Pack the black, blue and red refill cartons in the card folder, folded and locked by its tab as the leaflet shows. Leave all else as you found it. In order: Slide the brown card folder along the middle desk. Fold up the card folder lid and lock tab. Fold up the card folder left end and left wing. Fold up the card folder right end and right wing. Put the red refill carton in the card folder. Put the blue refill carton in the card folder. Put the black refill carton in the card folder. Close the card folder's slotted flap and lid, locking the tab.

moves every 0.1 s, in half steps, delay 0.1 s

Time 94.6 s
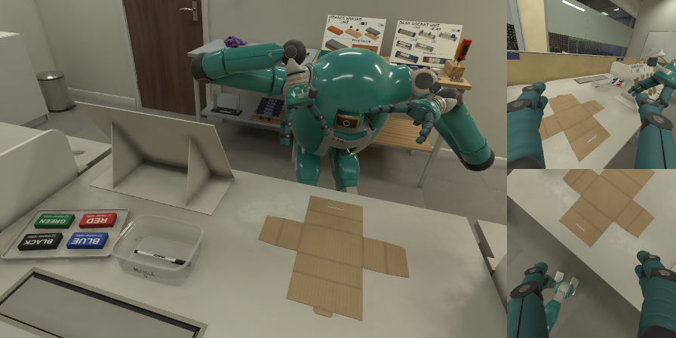C533 R544604452522590462411503455126t500425646i512574647m488574647e465571502 L598581434416507446445491583126t500575645i512426647m488426647e699630474

hold
R500494500 L500494500e494502501
R500482500e500484502 L500482500e483498502
R500466500498500500500e501468504 L500466502e476488505
R500454502e500452508 L500452502498500500500e474476504
R500444502e502442511 L500442502e475464500
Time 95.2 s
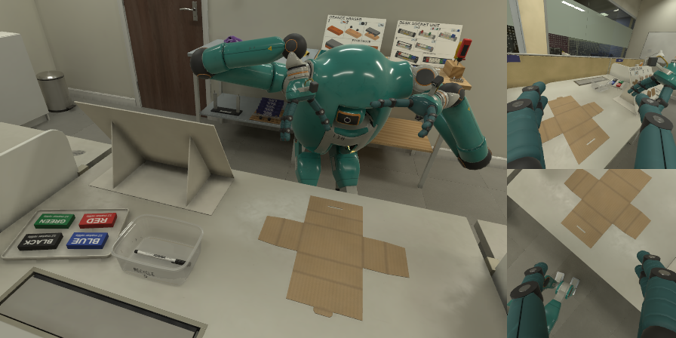C533 R544598452522589461411502455126t500425646i512574647m488574647e465567502 L598575434416506446445491583126t500575645i512426647m488426647e696629474

R500444500e504440511 L500444500e480460499
R500452500e502442511 L500452500e487462505
R500458500e501444513 L500458500e490464510
R500458500e501442515 L500460500e491464512
R500458500e502438517 L500458500e489464514
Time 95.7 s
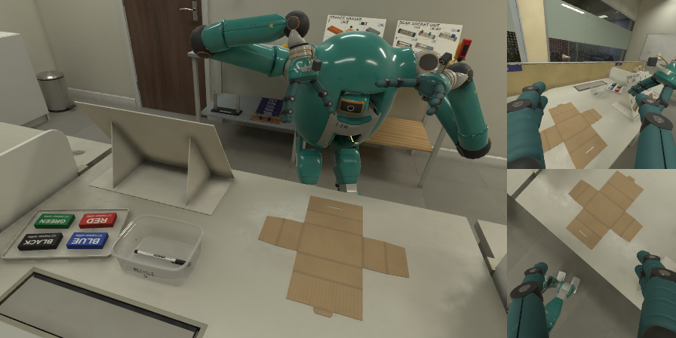C533 R544583453522589461411503455126t500425646i512574647m488574647e465548506 L598560434416506446445492583126t500575645i512426647m488426647e691617476

R498462500e503434521 L500462500e490466518
R498474498e505430524 L500474500e491474529
Re504448517 L500494498502500500500e491490529
R502502500502500500500 L501506496e493502515
R500504500 Le496506501
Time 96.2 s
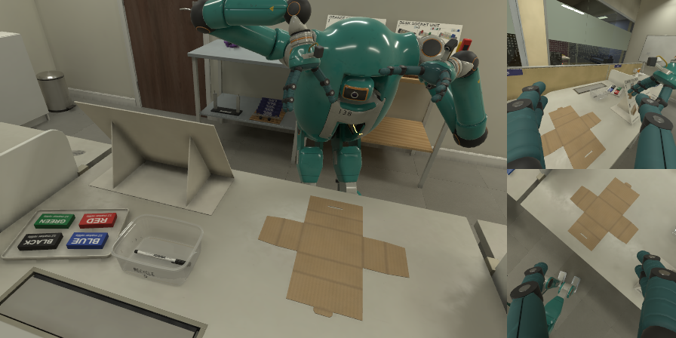C533 R544578452522590462411503455126t500425646i512574647m488574647e466534511 L598555434416506446445491583126t500575645i512426647m488426647e689612481

hold
hold
hold
B501499494
B502498481
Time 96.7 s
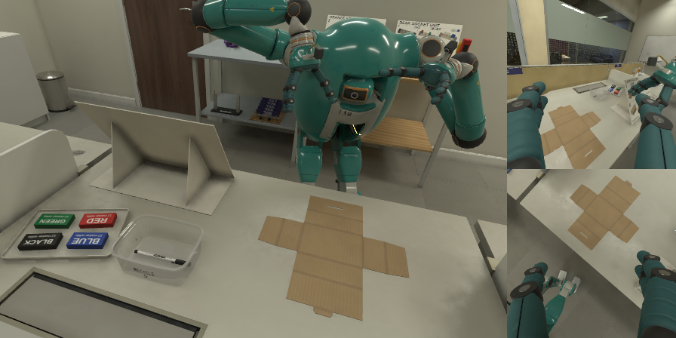C533 R543578453521590462410503456126t500425646i512574647m488574647e466534511 L598555434416506446446491584126t500575645i512426647m488426647e688613481

B504496464
B505494449
B507492439
B507491434
B507491433
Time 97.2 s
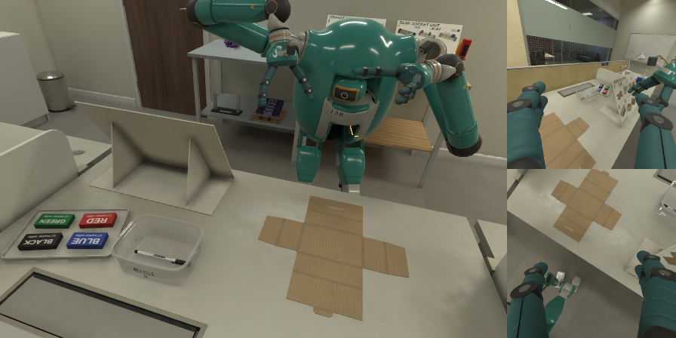C533 R525578460515590459404503471126t500425646i512574647m488574647e460534528 L576555433408506461460491591126t500575645i512426647m488426647e675612467

B506492438
B506494448
B504496462
B502498478
hold
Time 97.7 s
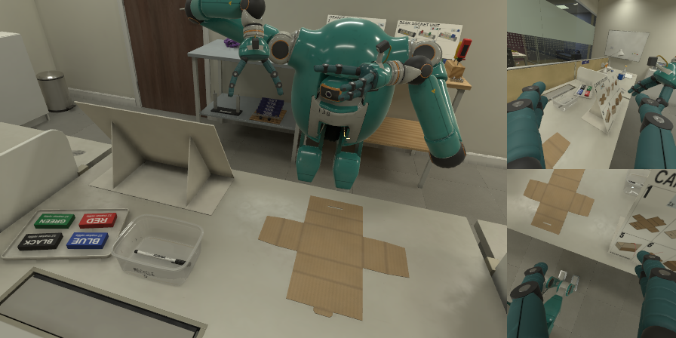C533 R506578473507590457401503490126t500425646i512574647m488574647e454534554 L550556436402506479479491597126t500575645i512426647m488426647e652612449

hold
hold
hold
hold
hold
hold
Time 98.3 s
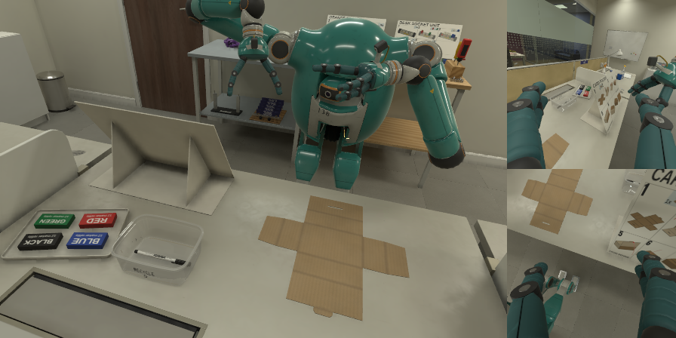C533 R506578473507590457400503491126t500425646i512574647m488574647e454534556 L550555436402506479479491597126t500575645i512426647m488426647e651612449

hold
L498498498498498502500
L498494491493496503500
L497490485489496504500
L497484479483494504500
L498480473476490505500
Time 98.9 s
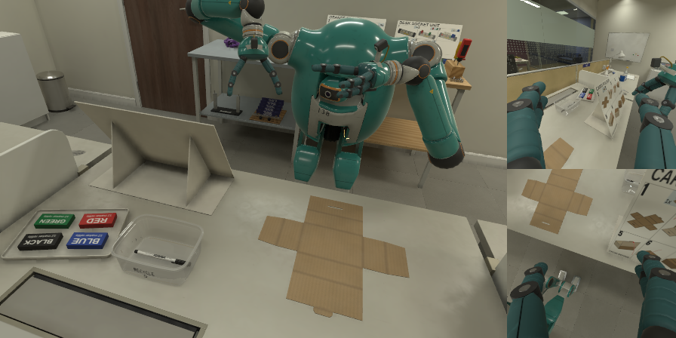C533 R506578473507590457400503491126t500425646i512574647m488574647e454534556 L549554434403503477477496597126t500575645i512426647m488426647e651613449

L497474469472486508500
L497470467465484508500
L498466463459482507500
L501462461454480506500
L502458464447478506500e501492494
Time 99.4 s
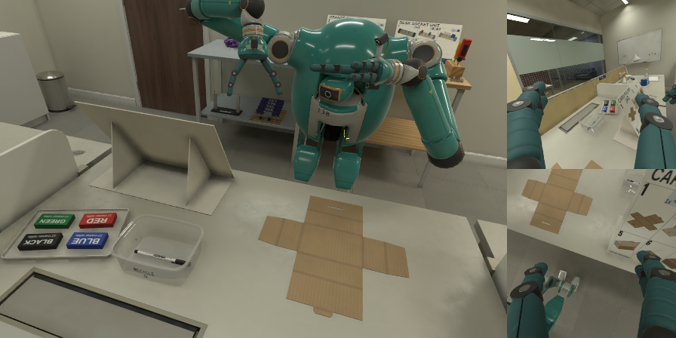C533 R506578473507590457400503491126t500425646i512574647m488574647e454534556 L549546425407487465463525589126t500575645i512426647m488426647e650612448

L502454466441474505500e499494494
L503452470436472504500
L503452476430470500500
L504452484424468499500
L501454496421466496500
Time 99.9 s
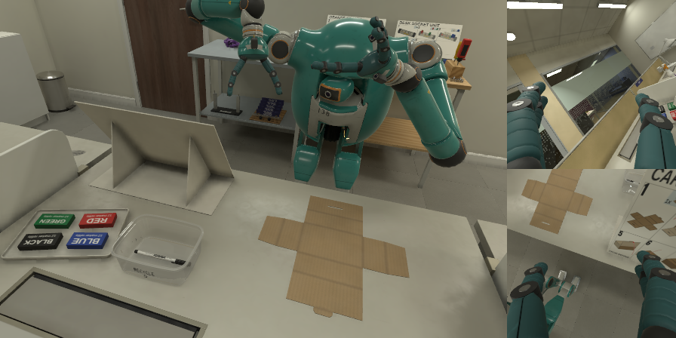C533 R506578473507590457400503491126t500425646i512574647m488574647e454534556 L550532417418461458444567548126t500575645i512426647m488426647e649610446

L498460508417464493500
L492466519412462490500
L486476527407460487500
L477486538403460484500
L469500544400462481500
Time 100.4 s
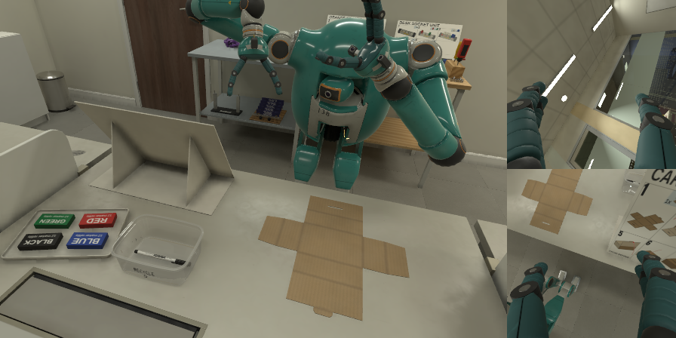C533 R506578473507590457400503491126t500425646i512574647m488574647e454534556 L547523421426438474448577464126t500575645i512426647m488426647e647608445

L462518551398462479500
L455536551397464476500
L448556550393466473500
L442576546391468473500e493492494
L442594536392472471500e490496498
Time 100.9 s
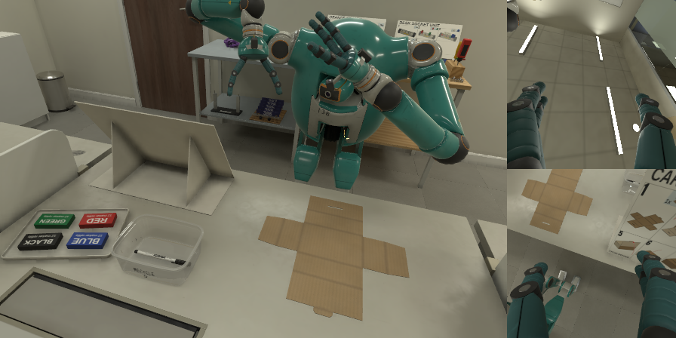C533 R506578473507590457400503491126t500425646i512574647m488574647e454534556 L535533436416446508483512402126t500575645i512426647m488426647e647605443

L445610524393476467500e495490495
L450624511394480463500e498486491
L460636495394482461500e498486491
L470642481397488458500e498486491
L481642465402492455500e496486491
